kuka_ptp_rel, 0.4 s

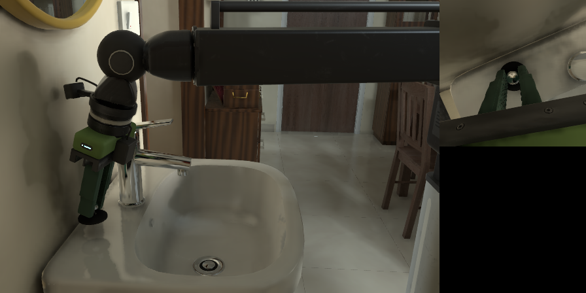R joints 79 356 -6 -73 22, 206 -936 1023, -5 -30 -95, -98 18 0, 19. Torso joints 767. Camera 802 -677 1340, -94 -7 -33, -8 100 0

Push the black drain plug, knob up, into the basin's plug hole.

PTP_REL {A1 -0.12, A2 -44.4, A3 -0.04, A4 0.01, A5 0.13}
GRIP(0.1)
